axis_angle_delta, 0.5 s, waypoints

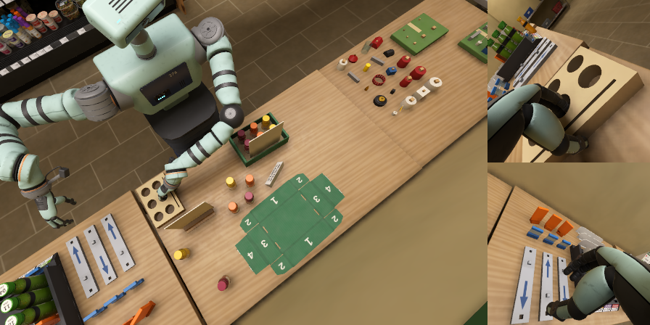R 317 -502 265, 1 1 -100, 82 -58 0, 45, tips 13 10 105, 18 68 106, 3 68 105. L 362 -257 20, 1 0 -100, 1 100 0, 32, tips 12 -15 105, 18 -59 105, 3 -60 105. Base. Camera 735 -56 956, -29 14 -95, 59 81 -6

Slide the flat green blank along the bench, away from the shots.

right position: 0.0 0.0 0.0; gripper: 4.5; thumb: 0.0 0.0 0.0; index: 0.0 0.0 0.0; middle: 0.0 0.0 0.0
left position: 0.2 0.7 9.7; rotation: -0.14 -0.05 0.99 0.6; gripper: 5.2; thumb: 0.0 0.9 0.0; index: 0.0 -1.2 0.0; middle: 0.0 -1.1 0.0
base: 0.0 0.0 0.0
